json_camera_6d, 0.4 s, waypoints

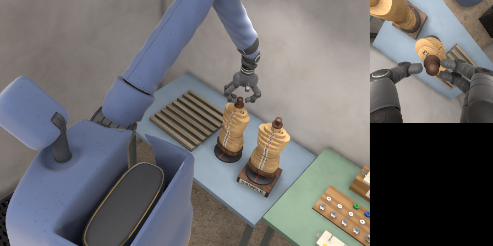R 257 -103 1853, -6 68 73, -100 -9 0, 36, tips 0 -30 159, 15 28 160, -15 28 160. Base. Camera 1645, 7 -68 -73
{"arm": {"position": [0.257, -0.103, 1.853], "rotation": [-0.069, 0.730, -0.680, -0.996, -0.093, 0.000], "gripper": 0.036, "thumb": [0.000, -0.030, 0.159], "index": [0.015, 0.028, 0.160], "middle": [-0.015, 0.028, 0.160]}, "base": [0.000, 0.000, 0.000]}

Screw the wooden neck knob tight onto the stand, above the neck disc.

{"arm": {"position": [0.257, -0.102, 1.854], "rotation": [0.714, 0.544, -0.441, -0.698, 0.494, -0.519], "gripper": 0.036, "thumb": [0.000, -0.030, 0.159], "index": [0.015, 0.029, 0.160], "middle": [-0.015, 0.028, 0.160]}, "base": [0.000, 0.000, 0.000]}
